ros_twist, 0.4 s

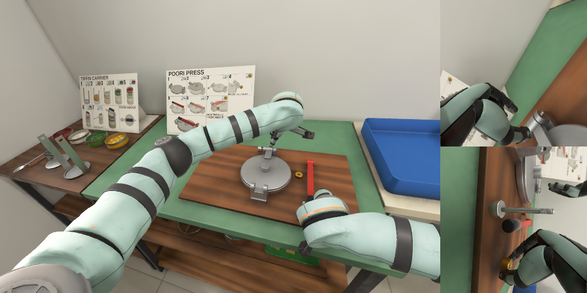R 560 8 28, 40 -53 -75, 80 60 1, 7, tips 13 24 104, 13 52 105, 5 37 61. L 705 236 89, -1 27 -96, -95 -30 -7, 17, tips 13 -19 105, 13 -60 105, 6 -36 60. Base. Head 34 25. Camera 203 53 478, 62 51 -60, 55 -83 -14

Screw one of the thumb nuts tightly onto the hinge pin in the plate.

right_twist: {linear: {x: 0.009, y: 0.033, z: 0.145}, angular: {x: 0.81, y: 0.27, z: -0.33}}
right_gripper: {position: 0.000}
right_thumb: {thumb_x: 0.001, thumb_y: 0.008, thumb_z: -0.003}
right_index: {index_x: 0.002, index_y: -0.005, index_z: -0.002}
right_middle: {middle_x: 0.000, middle_y: 0.000, middle_z: -0.005}
left_twist: {linear: {x: -0.030, y: -0.024, z: 0.082}, angular: {x: -0.81, y: -0.66, z: 0.20}}
left_gripper: {position: 0.018}
left_thumb: {thumb_x: 0.000, thumb_y: 0.000, thumb_z: 0.000}
left_index: {index_x: 0.000, index_y: 0.000, index_z: 0.000}
left_middle: {middle_x: 0.000, middle_y: 0.000, middle_z: 0.000}
cmd_vel: {linear: {x: 0.000, y: 0.000}, angular: {z: 0.000}}
head: {pan: 0.00, tilt: 0.00}
